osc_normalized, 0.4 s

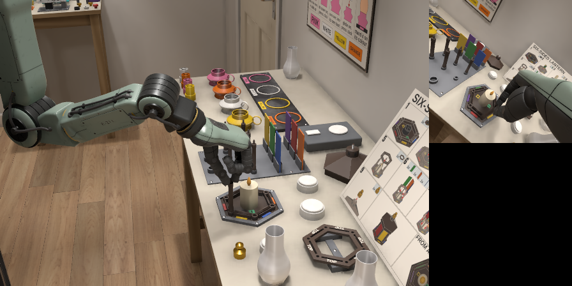R 441 -249 957, 8 -2 -100, 98 -15 9, 0, tips 20 47 149, 22 68 151, 8 53 90, -13 48 80. Base. Camera 20 -1108 1556, 36 80 -47, 90 -43 -3

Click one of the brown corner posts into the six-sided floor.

[0.002, -0.002, -0.067, 0.000, 0.000, 0.000, 1.00, 0.010, 0.061, -0.023, 0.012, -0.065, -0.024, 0.000, -0.006, -0.026, 0.001, -0.001, -0.023, 0.000, 0.000, 0.000]
